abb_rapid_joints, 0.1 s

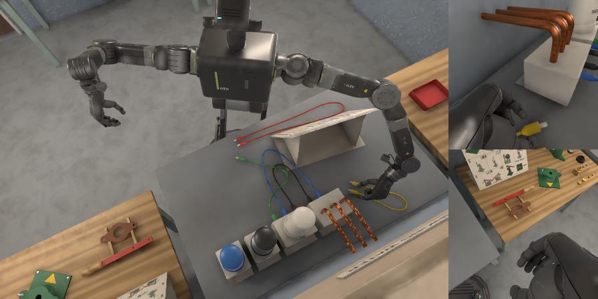R joints 130 97 -92 118 102 -105 57, 276 -408 1203, -22 42 -88, 84 -38 -39, 28, tips 15 25 124, 21 69 125, 4 68 125, -12 69 122, -28 71 110. L joints 68 83 -120 55 4 59 108, 319 584 872, -4 -56 -83, -100 7 0, 16, tips 15 -25 124, 15 -69 125, 6 -43 74, -10 -40 66, -21 -39 59. Torso joints 368. Base. Camera 740 132 2089, -40 -13 -91, -17 98 -6
T_ROB_R: MoveAbsJ [129.6,97.4,-91.8,117.9,102.3,-104.8,57.3], vmax, fine, tool0;
T_ROB_R: g_MoveTo 28.0;
T_ROB_R: Set_thumb [14.6,25.3,124.4];
T_ROB_R: Set_index [20.8,68.5,125.2];
T_ROB_R: Set_middle [3.7,68.0,125.3];
T_ROB_R: Set_ring [-12.5,69.1,121.7];
T_ROB_R: Set_little [-28.0,70.9,109.5];
T_ROB_L: MoveAbsJ [68.1,83.2,-119.5,54.7,3.8,58.6,108.5], vmax, fine, tool0;
T_ROB_L: g_MoveTo 15.6;
T_ROB_L: Set_thumb [15.1,-25.3,124.5];
T_ROB_L: Set_index [15.3,-68.7,125.3];
T_ROB_L: Set_middle [6.4,-43.2,74.0];
T_ROB_L: Set_ring [-10.2,-40.1,65.9];
T_ROB_L: Set_little [-21.3,-39.5,59.4];
Set_torso [367.6];
Set_base [0.0,0.0,0.0];

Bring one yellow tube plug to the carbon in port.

T_ROB_R: g_MoveTo 28.2;
T_ROB_R: Set_thumb [14.6,25.4,124.4];
T_ROB_R: Set_index [20.8,68.9,125.2];
T_ROB_R: Set_middle [3.7,68.0,125.4];
T_ROB_R: Set_ring [-12.4,69.2,121.6];
T_ROB_R: Set_little [-28.0,71.1,109.5];
T_ROB_L: MoveAbsJ [65.0,81.6,-119.6,54.5,7.7,57.2,105.7], vmax, fine, tool0;
T_ROB_L: g_MoveTo 15.7;
T_ROB_L: Set_thumb [15.0,-24.6,124.4];
T_ROB_L: Set_index [15.2,-68.3,125.3];
T_ROB_L: Set_middle [6.3,-43.3,74.2];
T_ROB_L: Set_ring [-10.3,-40.3,65.0];
T_ROB_L: Set_little [-20.9,-39.5,59.6];
Set_base [0.2,0.0,0.0];
